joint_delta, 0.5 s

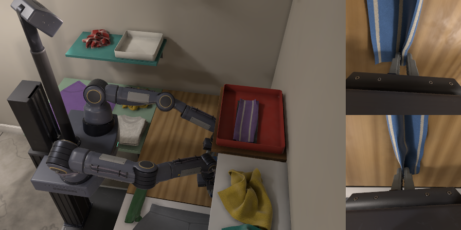R joints 4 93 44 42 -77 64 -61, 659 -40 788, 11 2 -99, 98 16 11, 3. L joints 8 96 26 18 -46 83 -76, 632 185 769, -24 -3 -97, -96 -11 24, 12. Torso joints 594. Base. Camera 647 -918 2154, -13 70 -70, 99 16 -2

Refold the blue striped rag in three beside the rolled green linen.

R500500500501500499501497 L547368473793461297628496 B500500500
